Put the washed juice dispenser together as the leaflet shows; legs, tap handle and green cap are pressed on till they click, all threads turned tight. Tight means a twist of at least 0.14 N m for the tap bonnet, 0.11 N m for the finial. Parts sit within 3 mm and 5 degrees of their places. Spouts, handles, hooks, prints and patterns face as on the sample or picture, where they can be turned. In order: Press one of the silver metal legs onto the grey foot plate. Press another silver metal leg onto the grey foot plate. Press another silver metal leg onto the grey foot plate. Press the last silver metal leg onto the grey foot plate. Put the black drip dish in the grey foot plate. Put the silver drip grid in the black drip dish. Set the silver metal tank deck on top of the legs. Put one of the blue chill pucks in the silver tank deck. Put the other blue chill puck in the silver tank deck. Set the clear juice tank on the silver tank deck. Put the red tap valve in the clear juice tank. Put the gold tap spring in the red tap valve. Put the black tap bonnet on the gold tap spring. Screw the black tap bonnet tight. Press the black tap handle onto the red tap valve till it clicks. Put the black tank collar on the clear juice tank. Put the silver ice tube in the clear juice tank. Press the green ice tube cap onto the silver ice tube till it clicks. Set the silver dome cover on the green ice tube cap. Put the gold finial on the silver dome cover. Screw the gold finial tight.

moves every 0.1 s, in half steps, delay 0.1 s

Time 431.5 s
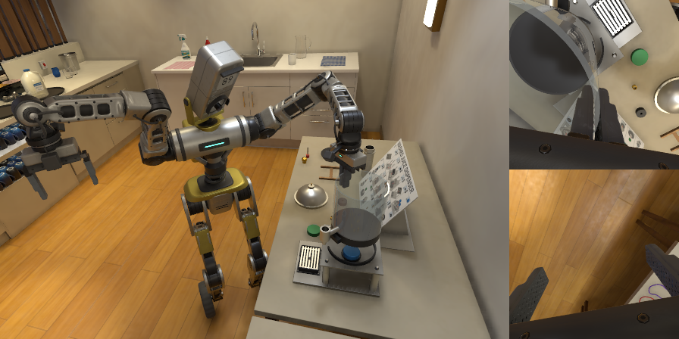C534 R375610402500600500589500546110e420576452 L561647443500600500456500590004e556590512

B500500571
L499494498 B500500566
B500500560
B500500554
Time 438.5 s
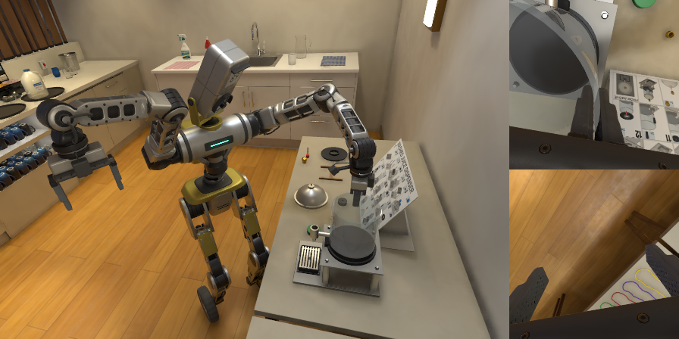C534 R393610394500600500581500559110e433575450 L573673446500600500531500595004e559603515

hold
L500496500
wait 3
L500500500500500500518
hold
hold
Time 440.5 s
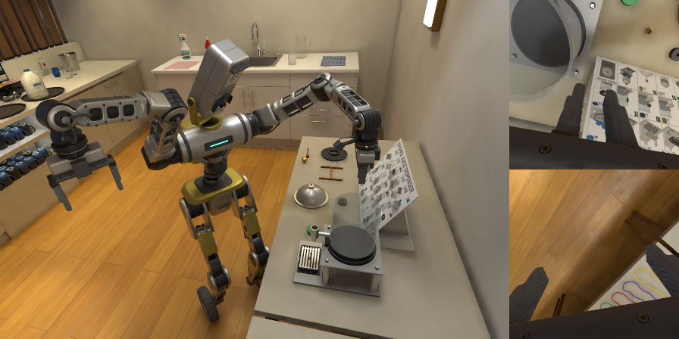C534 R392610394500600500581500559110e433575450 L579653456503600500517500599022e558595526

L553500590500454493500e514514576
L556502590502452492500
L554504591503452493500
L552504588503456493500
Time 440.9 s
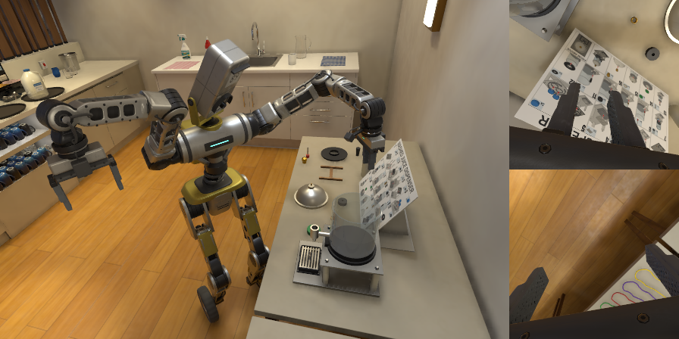C534 R393610394500600500581500559110e433576450 L591653476507600501482500598032e561597542

L549504583503464493500
L542502573502472496500
L534502559502480499500
L526502543502486499500
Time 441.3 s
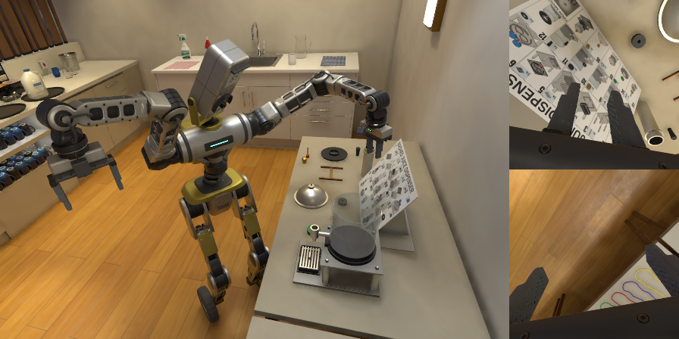C534 R393610394500600500581500559110e433576450 L601653494510599505455500589032e561601555

L517500527
L509500515502498499500
L504500507
hold
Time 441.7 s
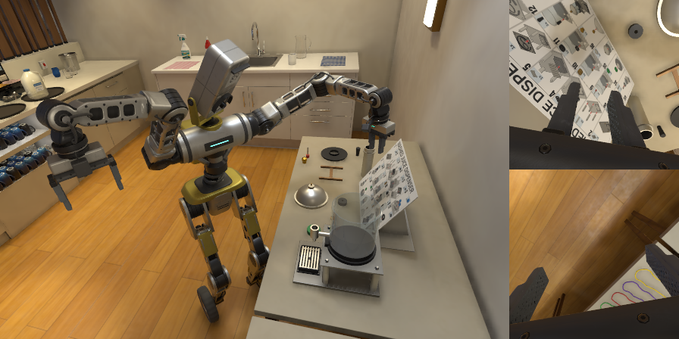C534 R393610394500600500581500559110e433576450 L605654501510599506449500586032e561604558

hold
hold
B504500508
B511500524
R503500498 L502502499500498500500 B518501541
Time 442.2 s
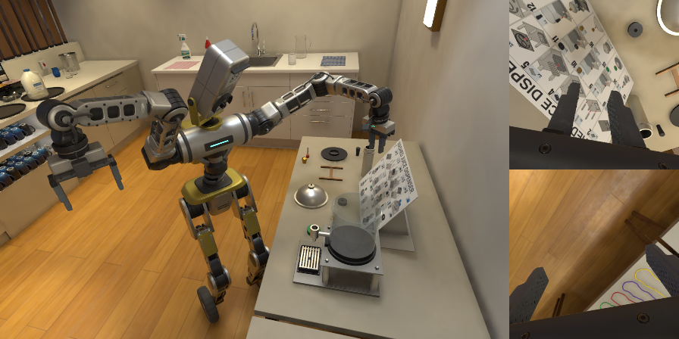C534 R394610393500600500580500559110e434576449 L605654502510599507449500586032e561604559

L503502501 B524501554
R504500500 B527501559
L501500502 B526501557
B522501547
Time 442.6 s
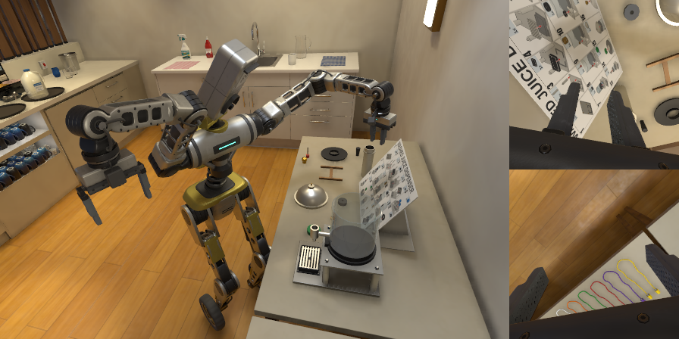C534 R420610379500600500571500571110e451576441 L612654519509599508436500577032e560604569

B514501532
L497500499 B505501514
R494500502 L497498497
hold
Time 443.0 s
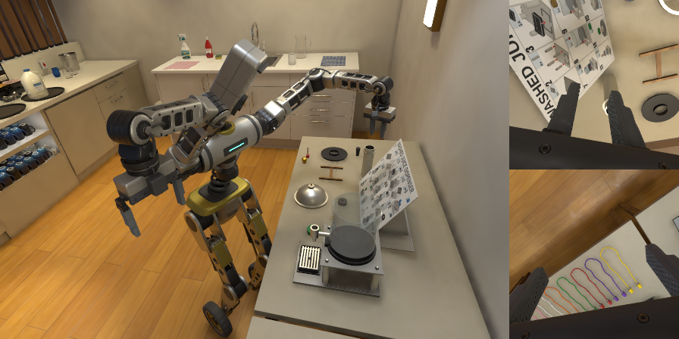C534 R439610372500600500563500578110e463576437 L616654531508599509428499569032e558604575

R498500499
hold
hold
hold
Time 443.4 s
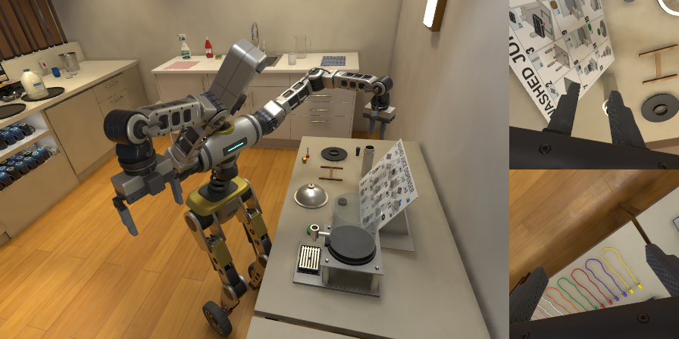C534 R437610372500600500563500578110e462576437 L616654531508599509428500570032e558603575

L500500508
L502500520500498500500
L510500541500496500500
L520500559502492499500
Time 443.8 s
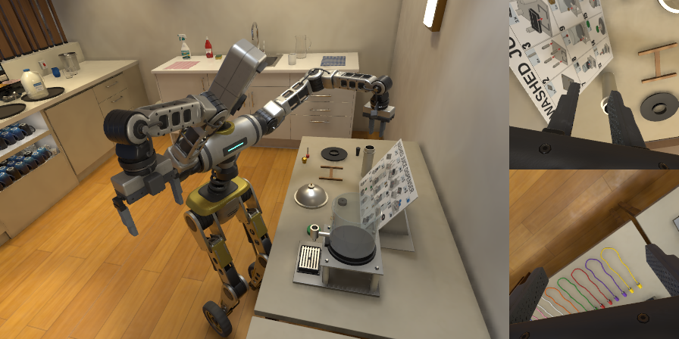C534 R438610372500600500563500578110e462576437 L616654534508599509428500569032e558604576

L529502577502488499500
L537502589501486498500
L538502597503484497500
L536502600503482497500
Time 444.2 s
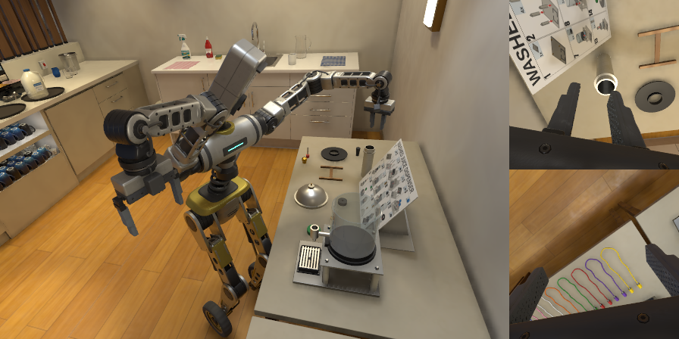C534 R438610372500600500563500578110e462576437 L623654552508599511422500562032e557609581

L530504602503480497500
L523506604504476499500
L515506604506474498500
L506508605506474498500e494528516
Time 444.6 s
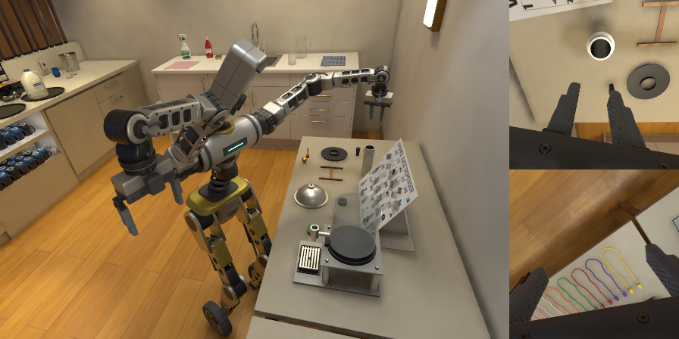C534 R438610372500600500563500578110e462576437 L629655574507599514412500548032e556612584

L494510606505474496500e491538526
L482512601506474498500e486546529
L478512571506478498500e489542526
L481508541504486499500e489528518
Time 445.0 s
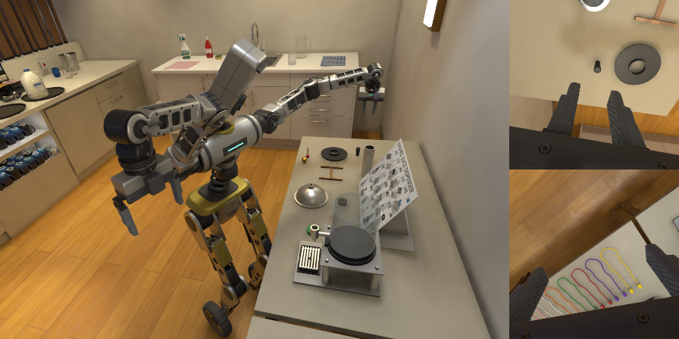C534 R437610373500600500563500578110e462576437 L627657596505598519405500530032e554620589

L483506528504490499500e486510517
L481506529504490499500
L482506530502490499500
L477508534502488501500
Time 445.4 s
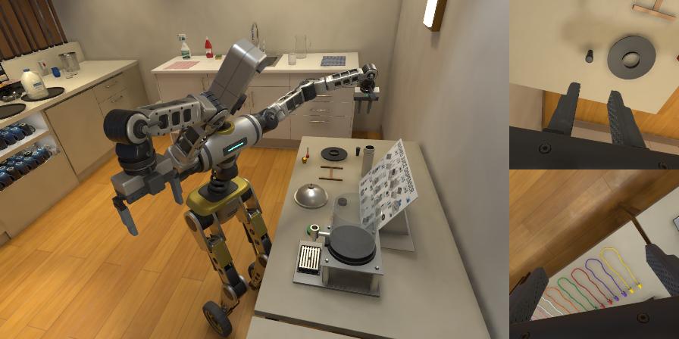C534 R437610372500600500563500578110e462575437 L623659603505598521403500522032e550623594

L464514540504484501500e458452521
L447518547504478499500
L430522552504474499500
L419530549504472501500
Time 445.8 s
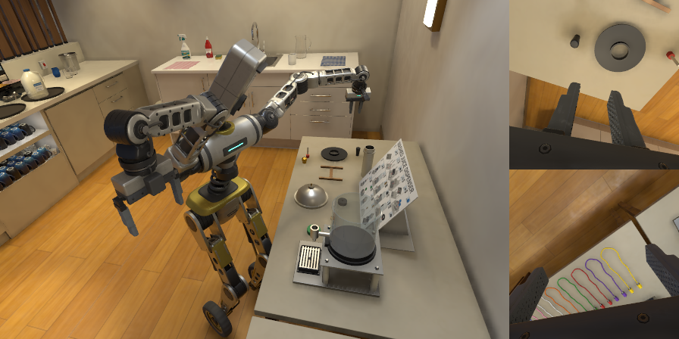C534 R438610372500600500563500578110e462576437 L614662612502597524400500508032e542614598

L411538544504470501500
L406542535504470501500
L406546526504470501500
L408552519505470503500
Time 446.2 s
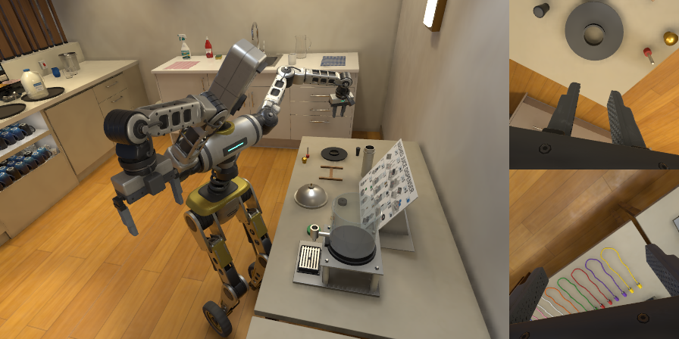C534 R437610372500600500563500578110e462576437 L594671621496596528401500486032e526607605

L412556514503472503500e450492513
L417562508503474503500e455498511
L422570505504476501500
L430576502504478501500
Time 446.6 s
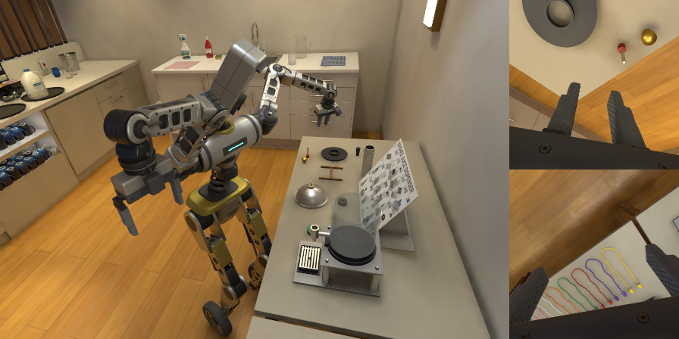C534 R437610372500600500563500578110e462575437 L575684624489595529406500466032e515604607

L442580503503480503500
L457582502503484503500
L471576500502488501500e516524506
L482562501500490500500
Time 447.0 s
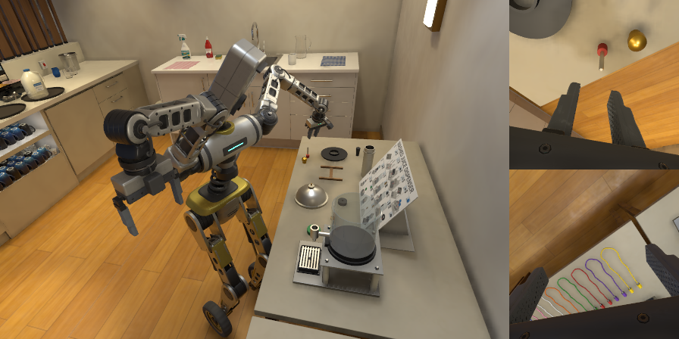C534 R438610372500600500563500578110e462576437 L563702624484594530412500453032e514606608

L492546500500494500500
L496528501
L500514500
L500506500
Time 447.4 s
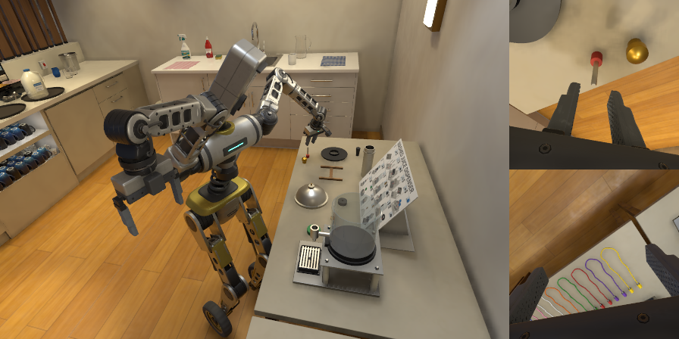C534 R438610372500600500563500578110e462576437 L561711625483594529414500449032e517610609

hold
hold
L500498500500498500500
hold
L501500502500500500500
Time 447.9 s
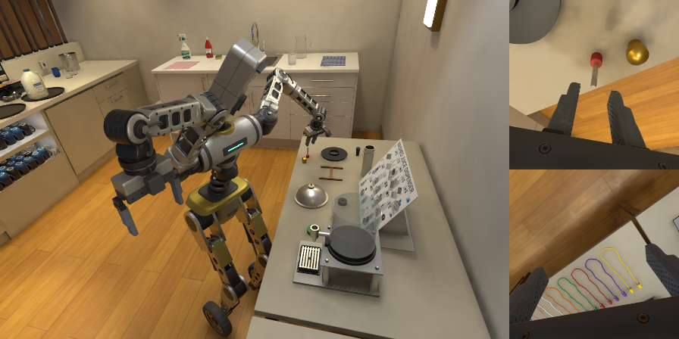C534 R438610372500600500563500578110e462576437 L561711625482594529414500449032e518610609

L499504502
L497512503
L496522507
L493536512
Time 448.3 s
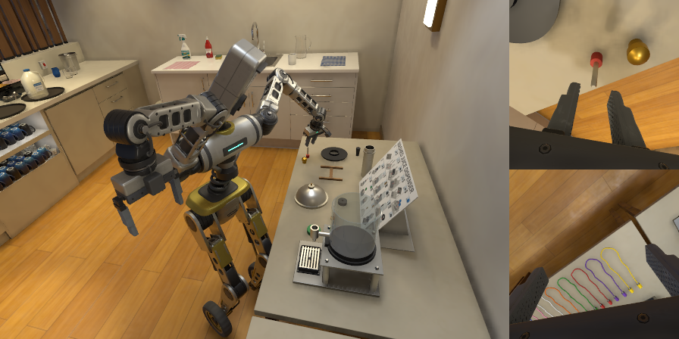C534 R438610372500600500563500578110e462576437 L561712625482594529414500449032e518611609

L491542513
L493542512
L495534512
L496522507e505514503
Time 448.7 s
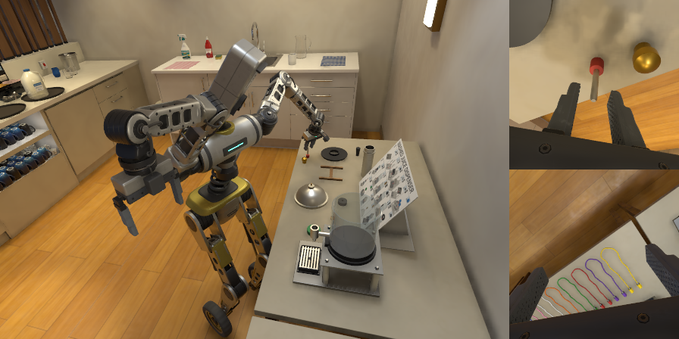C534 R438610372500600500563500578110e462576437 L559721628482594529414500449032e522614609

L497512503e499508502
Le500502500
hold
hold
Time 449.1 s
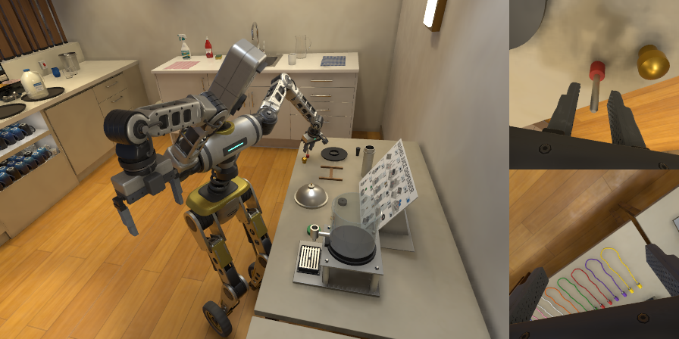C534 R438610372500600500563500578110e462576437 L558724629483594529414500449032e523617609

L500500500500500500468
L500500500
hold
hold
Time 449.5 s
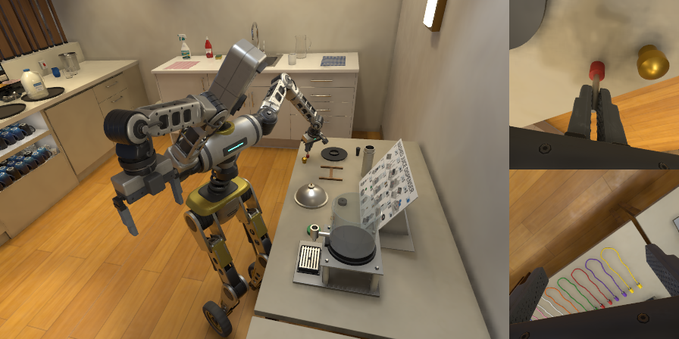C534 R438610372500600500563500578110e462576437 L558724629483594529414500449007e523616609

hold
hold
L500490500
L500478500
L503464495500502500500
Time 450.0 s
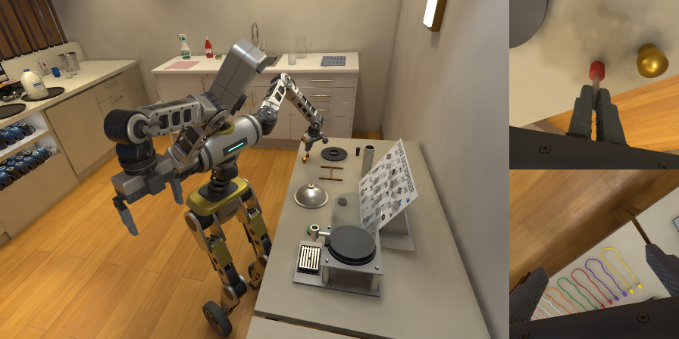C534 R438610372500600500563500578110e462576437 L559723629483594529414500449007e522616609

L508456485500504500500
L518462461500510500500e489484499
L529472435500518500500e503492497
L535480414500526500500e515494493
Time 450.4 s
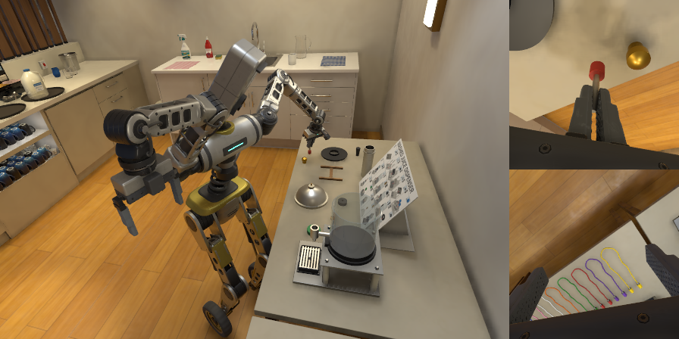C534 R437610372500600500563500578110e462576437 L561714623485594530411500454007e519612609

L532482405501532502500e522496491
L529482402500538500500e521502494
L526482400500540500500e520506496
L523482397498544501500
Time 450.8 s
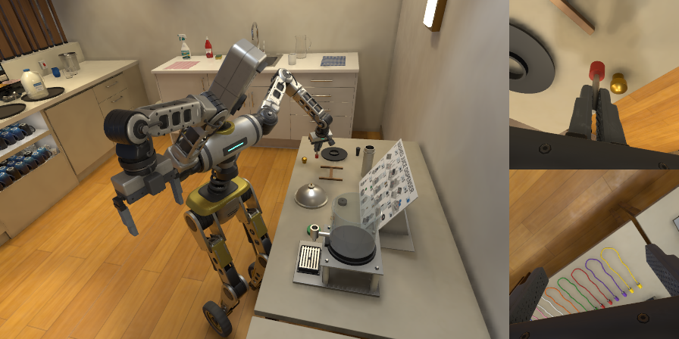C534 R438610372500600500563500578110e462575437 L568710602493594534402500479007e523611607

L521484396498546501500
L517482397500548500500
L515482395500550500500
L512480394500552500500
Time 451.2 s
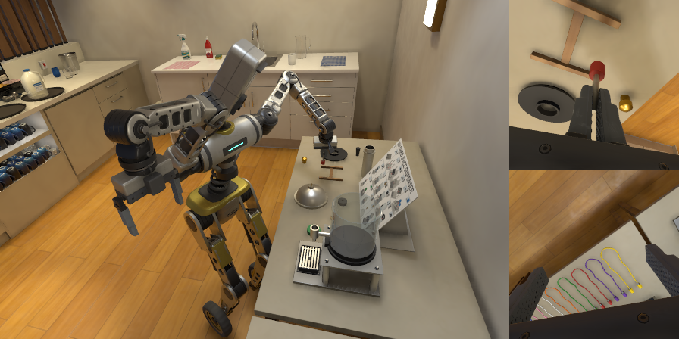C534 R438610372500600500563500578110e462575437 L572706579505594534401500515007e530613605

L508480395500554500500
L506480396500554500500
L504478394498554501500
L499478394498556501500
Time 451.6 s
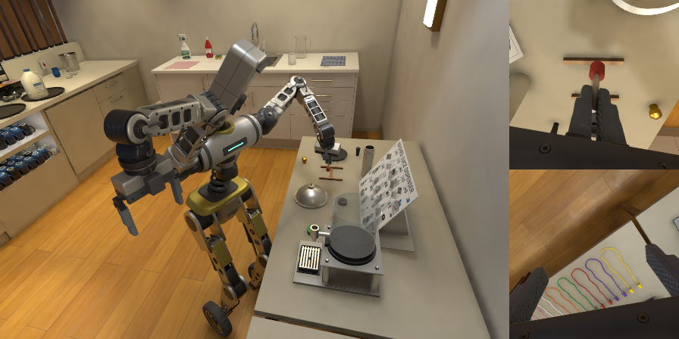C534 R438610372500600500563500578110e462575437 L574701555518594529415500553007e539619602

L497478394500556500500
L495476393500556500500
L491474394500556500500
L487474393500554500500
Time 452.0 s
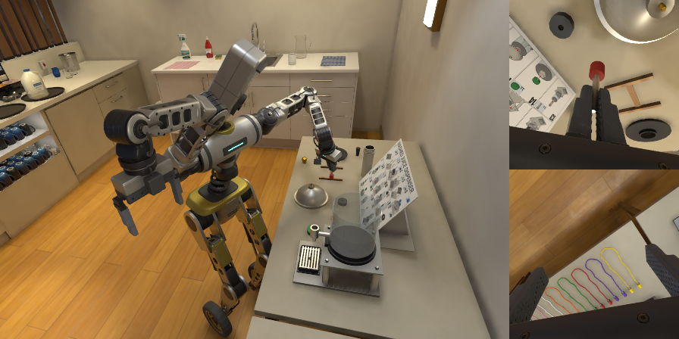C534 R438610372500600500563500578110e462575437 L573696532528594519445500584007e551630594

L485476394500554500500
L483474394500552500500e550542424
L481472395498550501500
L477472396498550501500
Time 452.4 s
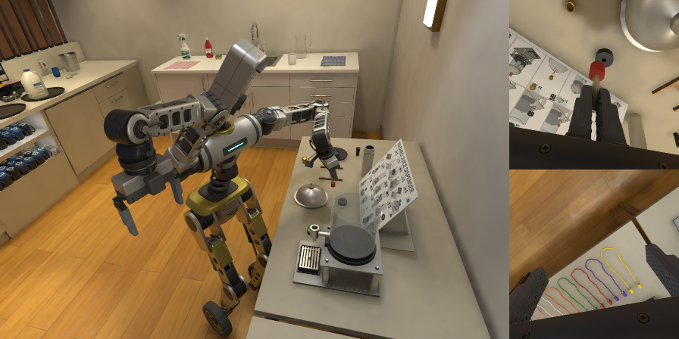C534 R438610372500600500563500578110e462576437 L570690508534594506483500599007e563641578

L473474397500548500500
L471472398500546500500
L468470399500544500500e524498405
L464470400498542501500e518476407
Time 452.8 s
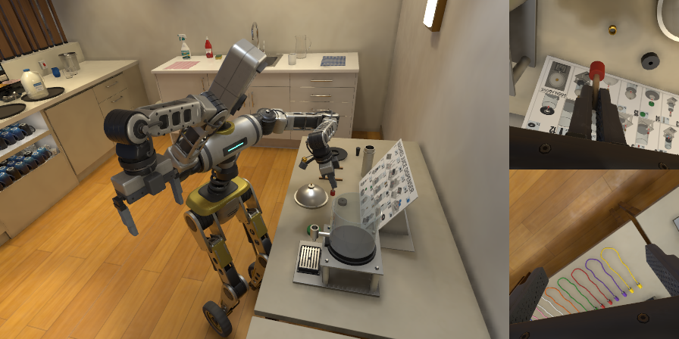C534 R438610372500600500563500578110e462576437 L564684486533594494519500598007e571647558

L462470401498540501500e512468409
L459470404500538500500e506464408
L457470406500534500500e498464409
L453470407498530501500e493470412
